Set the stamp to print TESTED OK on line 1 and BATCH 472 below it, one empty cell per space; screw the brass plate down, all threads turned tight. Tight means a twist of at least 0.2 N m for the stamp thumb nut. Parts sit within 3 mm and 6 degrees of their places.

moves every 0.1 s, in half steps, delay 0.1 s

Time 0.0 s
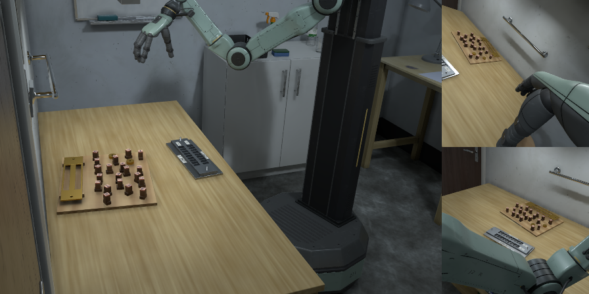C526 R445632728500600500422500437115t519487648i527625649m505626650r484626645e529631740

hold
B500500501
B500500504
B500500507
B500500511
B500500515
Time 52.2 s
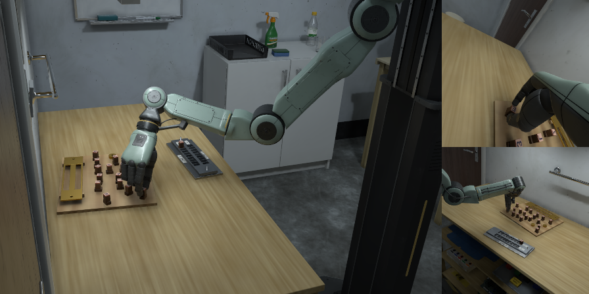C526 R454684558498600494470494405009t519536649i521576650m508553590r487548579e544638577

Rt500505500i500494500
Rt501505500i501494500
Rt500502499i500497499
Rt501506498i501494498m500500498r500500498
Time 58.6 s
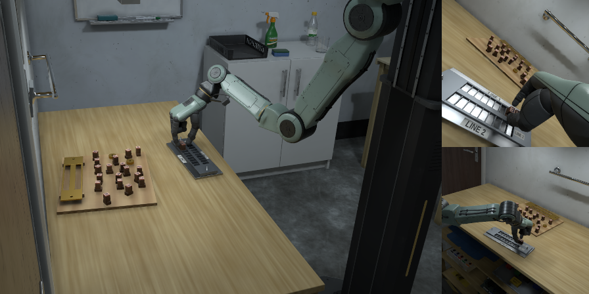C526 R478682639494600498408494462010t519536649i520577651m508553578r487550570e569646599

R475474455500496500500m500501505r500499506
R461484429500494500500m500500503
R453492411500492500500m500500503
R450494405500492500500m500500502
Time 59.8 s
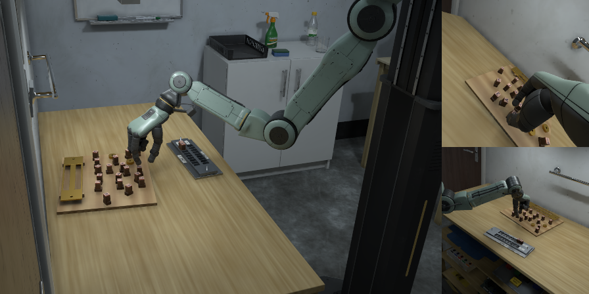C526 R450676586495600497414494448010t519535649i521577651m508552590r487548579e555644583

R446500404499492502500
R449502404500492500500
R449504406500494500500
R450504412499494502500
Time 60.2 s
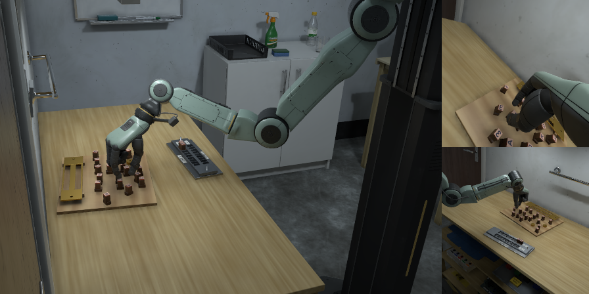C526 R438676565496600497418495442010t519535649i521577651m508552590r487548579e546639576

R462510431
R473514453499496502500
R488514478
R496506495
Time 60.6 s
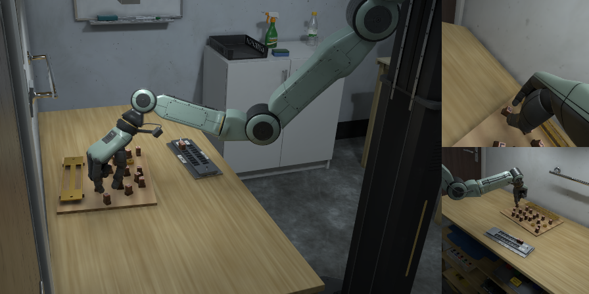C526 R430679549496600497421495439010t519535649i521577651m508552590r487548579e538634570

R501504503
hold
hold
hold
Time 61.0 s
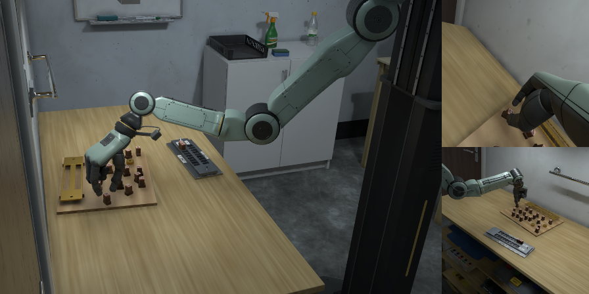C526 R429679548496600496421494439010t519535649i521577651m508552590r487548579e538634570

hold
R502512501
R502522501502502501500
R502520501
R498510499
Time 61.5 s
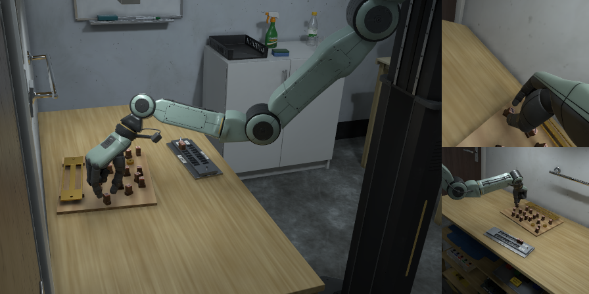C526 R430682549495600497420494440010t519535649i521577651m508552590r487548579e539635570

hold
R500500500
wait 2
Rt500504500i500494500
Rt501505500i501493500
